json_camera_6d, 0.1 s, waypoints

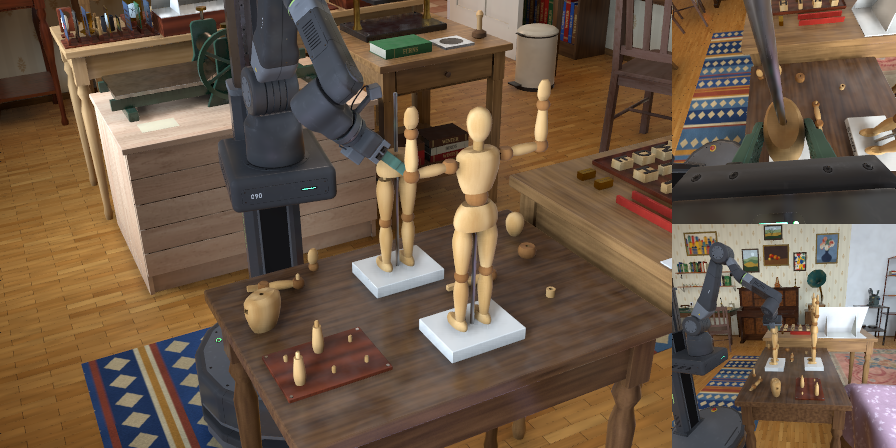R 117 -121 1590, 69 43 58, 43 40 -81, 50. Base. Camera 1638, -5 -88 -46
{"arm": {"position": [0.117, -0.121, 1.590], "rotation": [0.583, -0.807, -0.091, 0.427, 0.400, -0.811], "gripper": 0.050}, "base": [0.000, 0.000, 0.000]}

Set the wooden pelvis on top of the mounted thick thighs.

{"arm": {"position": [0.118, -0.112, 1.595], "rotation": [0.591, -0.802, -0.079, 0.431, 0.397, -0.811], "gripper": 0.040}, "base": [0.000, 0.001, 0.000]}
